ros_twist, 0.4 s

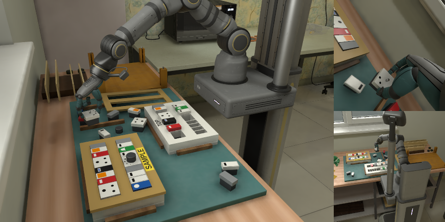R 639 135 910, 0 -1 -100, 97 25 0, 24, tips 13 13 104, 12 63 105, 6 37 54. Base. Camera 681 949 1321, -30 -83 -46, -94 34 0

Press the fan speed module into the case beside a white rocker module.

twist: {linear: {x: -0.079, y: 0.010, z: 0.007}, angular: {x: 0.00, y: 0.00, z: 0.74}}
gripper: {position: 0.009}
thumb: {thumb_x: 0.000, thumb_y: 0.000, thumb_z: 0.000}
index: {index_x: 0.000, index_y: 0.000, index_z: 0.000}
middle: {middle_x: 0.000, middle_y: 0.001, middle_z: -0.003}
cmd_vel: {linear: {x: 0.000, y: 0.000}, angular: {z: 0.000}}
